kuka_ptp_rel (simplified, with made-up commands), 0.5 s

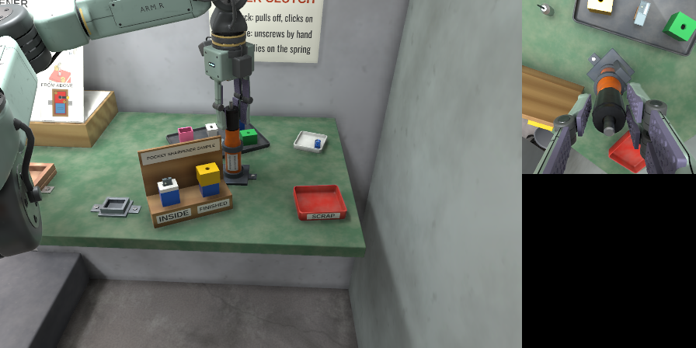R joints -57 98 79 101 -100 -99 59, 723 51 912, 0 0 -100, 97 -24 0, 39. Torso joints 618. Base. Camera 131 -399 1290, 69 44 -58, 54 -84 1

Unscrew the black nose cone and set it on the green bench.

PTP_REL {A1 0.29, A2 0.06, A3 0.04, A4 -0.16, A5 -0.08, A6 -0.19, A7 59.14}
